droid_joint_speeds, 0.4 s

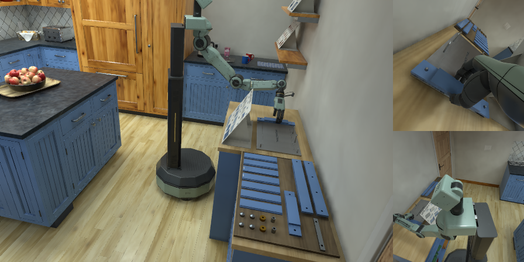R joints 24 44 56 -38 -96 79, 650 -385 49, -2 0 -100, -32 -95 1, 44, tips 20 26 149, 32 88 150, 8 89 150, -14 52 67. Torso joints 667. Base. Camera -208 -2141 912, 12 87 -48, 99 -10 6

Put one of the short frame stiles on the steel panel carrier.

[0.00, -0.01, -0.05, 0.00, 0.05, 0.04, 0.75, 0.000, 0.000, 0.000, 0.000, 0.000, 0.000, 0.000, 0.000, 0.000, 0.000, 0.000, 0.000, 0.000, 0.000, 0.000, 0.000]
